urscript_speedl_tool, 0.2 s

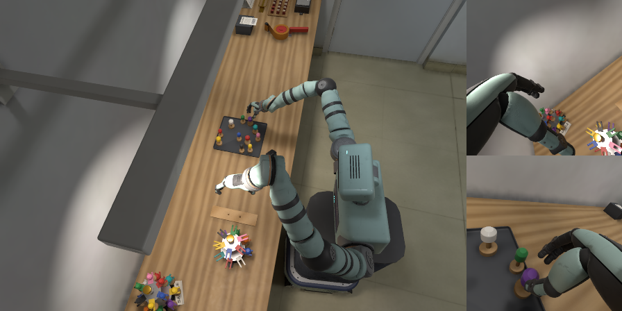R 20 1407 1065, -34 93 -16, -41 1 91, 37, tips 12 15 105, 18 64 106, 3 65 106. L -40 857 366, 0 100 0, 99 0 -11, 81, tips 13 10 103, 18 -89 104, 3 -90 105. Base. Camera 1498, -5 87 49, 100 6 0

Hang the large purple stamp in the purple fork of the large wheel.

speedl(in_tool([-0.021, -0.008, 0.096, -0.02, -0.03, -0.01]), a=5) # right
rq_move(137) # right
set_thumb([0.000, 0.000, 0.000]) # right
set_index([0.000, 0.000, 0.000]) # right
set_middle([0.000, 0.000, 0.000]) # right
speedl(in_tool([0.000, 0.000, 0.000, 0.00, 0.00, 0.00]), a=5) # left
rq_move(0) # left
set_thumb([0.000, 0.000, 0.000]) # left
set_index([0.000, 0.000, 0.000]) # left
set_middle([0.000, 0.000, 0.000]) # left
set_base([0.000, 0.000, 0.00])
